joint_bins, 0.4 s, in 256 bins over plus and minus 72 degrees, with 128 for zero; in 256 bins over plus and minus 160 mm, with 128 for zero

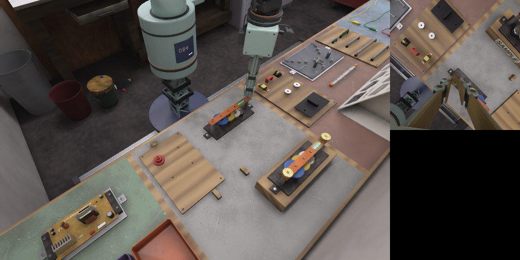R joints 8 32 123 -2 25 -44, 650 -95 117, 0 -1 -100, 60 -80 1, 23. Torso joints 167. Camera 1000 -601 648, -49 36 -79, 63 77 -4

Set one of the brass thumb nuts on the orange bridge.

127 129 128 127 127 122 1 128
